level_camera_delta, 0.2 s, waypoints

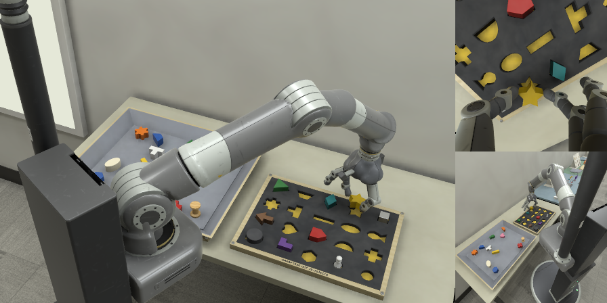R 417 1163 1201, -2 100 3, -51 -4 86, 49, tips 0 -37 176, 30 101 173, 0 35 178, -30 109 170. Base. Camera 2042, 1 64 77, 100 -2 0

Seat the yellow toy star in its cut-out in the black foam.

R505513500500500499485t500505499i500500500m500491498r500502499 B500500500
